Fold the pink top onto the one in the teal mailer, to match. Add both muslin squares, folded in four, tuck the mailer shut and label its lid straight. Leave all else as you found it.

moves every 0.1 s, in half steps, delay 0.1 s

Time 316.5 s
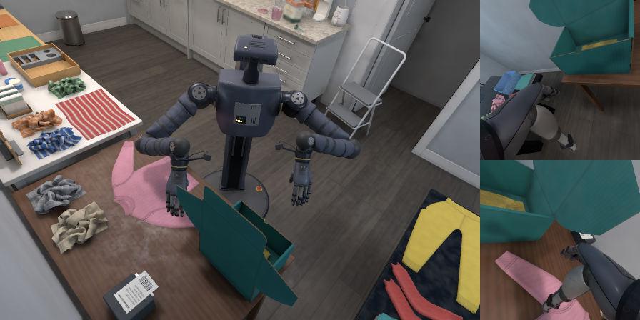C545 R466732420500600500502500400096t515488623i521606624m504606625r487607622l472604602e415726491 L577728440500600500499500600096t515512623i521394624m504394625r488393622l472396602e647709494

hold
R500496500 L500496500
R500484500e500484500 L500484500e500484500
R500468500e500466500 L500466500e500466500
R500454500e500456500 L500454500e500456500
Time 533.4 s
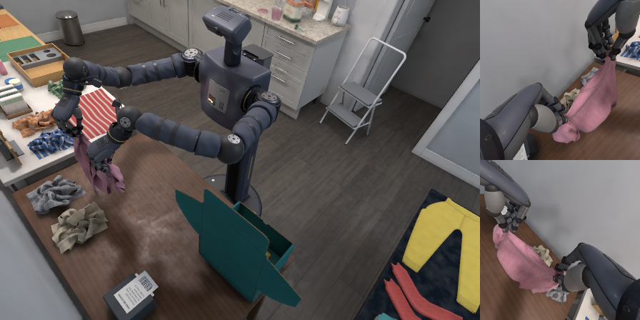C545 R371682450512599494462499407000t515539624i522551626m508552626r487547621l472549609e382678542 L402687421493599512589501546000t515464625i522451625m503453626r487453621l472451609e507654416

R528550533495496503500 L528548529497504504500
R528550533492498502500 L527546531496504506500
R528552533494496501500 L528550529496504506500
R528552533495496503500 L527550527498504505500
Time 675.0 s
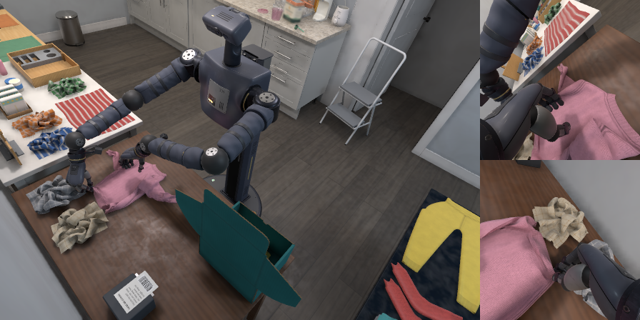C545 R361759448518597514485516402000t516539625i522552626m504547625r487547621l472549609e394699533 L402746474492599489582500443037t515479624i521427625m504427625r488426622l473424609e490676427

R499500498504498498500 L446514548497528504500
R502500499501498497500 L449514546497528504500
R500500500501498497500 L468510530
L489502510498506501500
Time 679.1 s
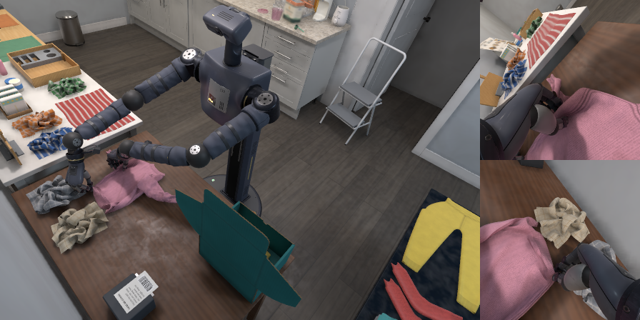C545 R361759448520597516487519403000t516539625i522552626m504547625r487547621l472549609e394697530 L385760484490599492568501427011t515466625i521440626m504441626r488441622l473439609e478694447

L504508498t500493499i500507499m500506499r500506500l500505500
Lt500493499i500507499m500507499r500506500l500505500
Lt500493499i500507499m500507499r500506500l500505500
Lt500498499i500501499m500507499r500506500l500505500
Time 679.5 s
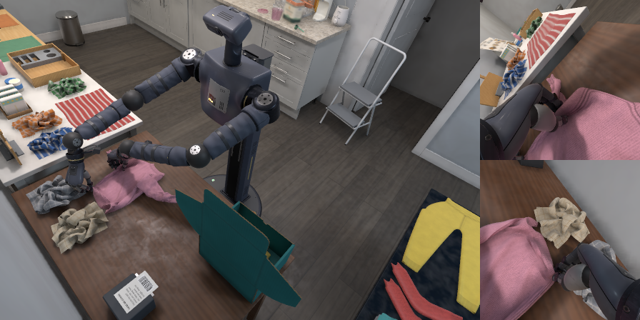C545 R361759448520597516487519403000t516539625i522552626m504547625r487547621l472549609e394697530 L385760484490599492568501427003t515464625i521445626m503447626r488448622l472445609e478694447

Lt501488497i500506498m501504498l500505500
Lt503471488i499514494m501508495
Lt506457478i498522490m502512493
Lt506454473i498525488m502514492
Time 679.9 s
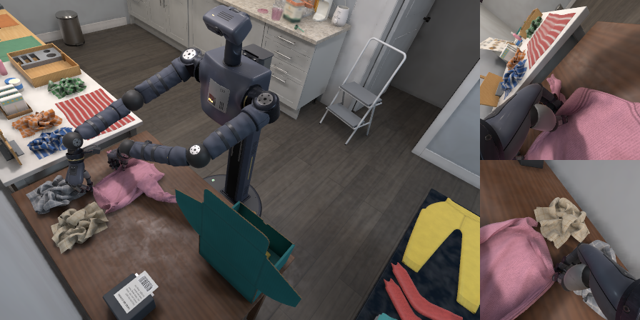C545 R361759448520597516487519403000t516539625i522552626m504547625r487547621l472549609e394697530 L385760484490599492568501427001t515463625i521446626m503447626r488453622l472451609e478694447

hold
hold
Li498526487
Lt506455474
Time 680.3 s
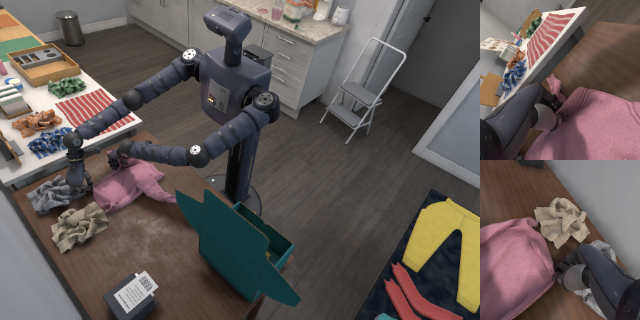C545 R361759448520597516487519403000t516539625i522552626m504547625r487547621l472549609e394697530 L385760484490599492568501427000t515461625i521445626m501449626r488453622l472451609e478694447

Lm504514493
hold
hold
hold
L502508499
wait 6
L502510499
hold
hold
hold
R503492496498498501500 L505498497497498499500
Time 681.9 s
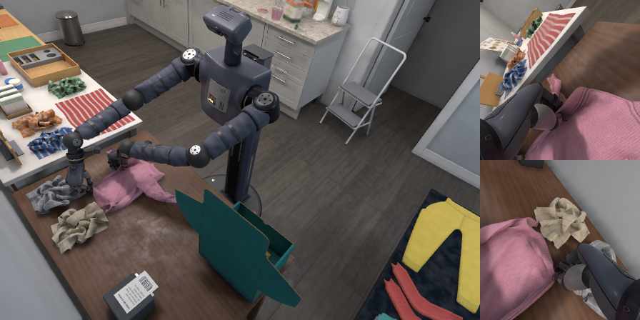C545 R361759448520597516487519403000t516539625i522552626m504547625r487547621l472549609e394697530 L385760484490599492568501427000t516461625i522445626m503448626r488453622l472451609e478694447

R506484495 L509486495497494499500
R508482494498496501500 L509478495497492499500
R510480493498494501500 L511474495498492501500i497527487
R514480488497494499500 L515476490498490501500
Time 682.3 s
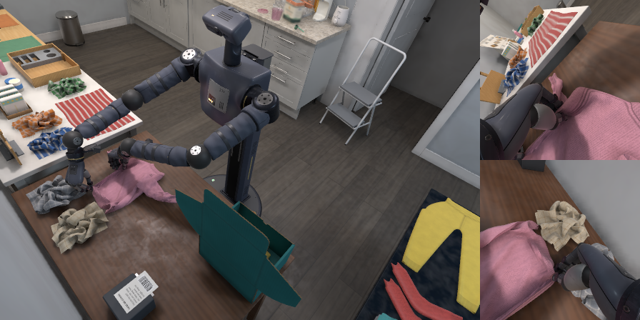C545 R362756447519597515489517402000t516539625i522552626m504547625r487547621l472549609e394697531 L386757483491599490571499429000t516460625i522445626m503449626r488453622l472451609e479692444

R517482485499492498500 L521478483498484501500
R522484482499490498500 L522482482498482501500
R521486483499492498500 L522484482498484501500
R514492488 L514490488500490500500
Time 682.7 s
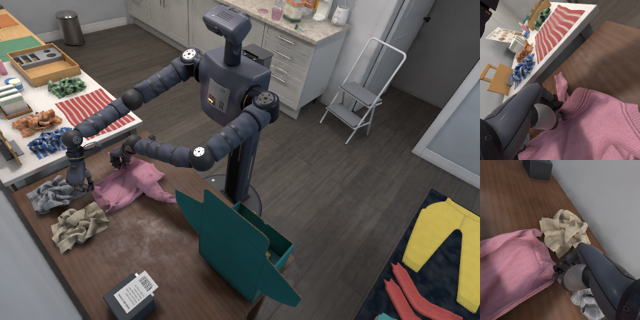C545 R366752444519597515496516401000t516539625i522552626m504547625r487547621l472549609e395696528 L391752479491599488579499438000t516459625i522444627m503449626r488453622l472451609e484688436

Lt506457474
Lm502515492
hold
hold
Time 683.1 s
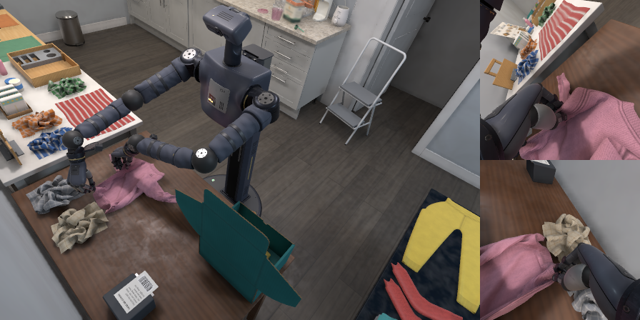C545 R367751443519597515497516401000t516539625i522552626m504547625r487547621l472549609e395695528 L392751478492599487581499441000t516459625i522444627m503449627r488453622l472451609e485687435

hold
R511502495496494502500 L508502494498494501500
R519504488495490503500 L513504487498488501500e512492485
R521506485495490503500 L518502482500486500500
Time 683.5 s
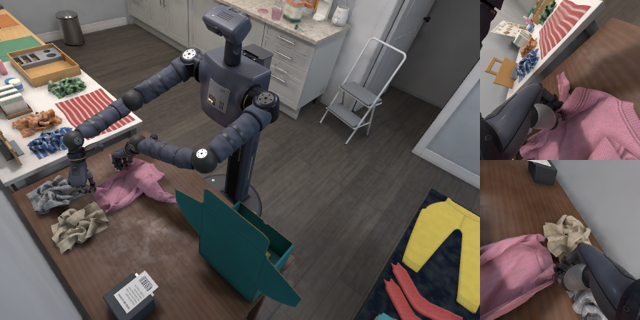C545 R369752442518597514500514401000t516539625i522552626m504547625r487547621l472549609e395696528 L393752477492599486583499444000t516459625i522444627m503449627r488453622l472451609e486687434

R522506482496492502500 L517502485501486502500
R520510486497492499500 L514510488500486500500
R514514488497494499500 L513516491500490500500
R511516490498496501500 L512518492500492500500
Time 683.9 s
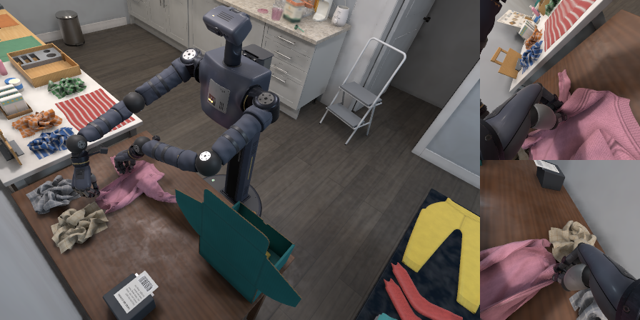C545 R373754438517598513506512401000t516539625i522552626m504547625r487547621l472549609e397697526 L397753474493599486588500452000t515459625i522444627m503449627r488453622l472451609e489688431

R511516490500496500500 L509518491500492500500
R508510494 L506512495500494500500
hold
hold
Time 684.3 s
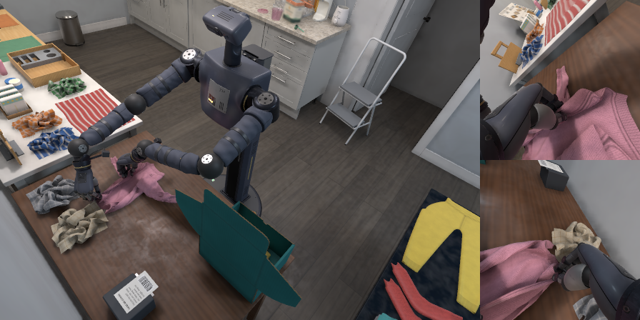C545 R374756437517598513508512401000t516539625i522552626m504547625r487547621l472549609e399697523 L398756472493599486590500456000t515459625i522444627m503449627r488453622l472451609e491690431

hold
R500500500
L498498501
R496496502500502500500 L496494504500502500500
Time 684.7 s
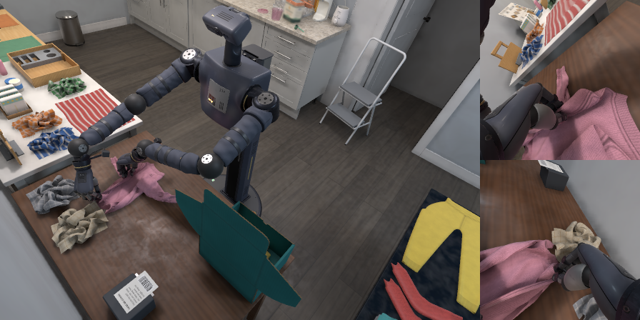C545 R374756437517598513508512401000t516539625i522552626m504547625r487547621l472549609e399697524 L398756473493599486590500456000t515459625i522444627m503449627r488453622l472451609e491690431

R492494506500504500500 L492492511500504500500
R489492510500504500500 L489490514500504500500
R491494509500504500500 L489490514500504500500
R492498506 L490498512500504500500
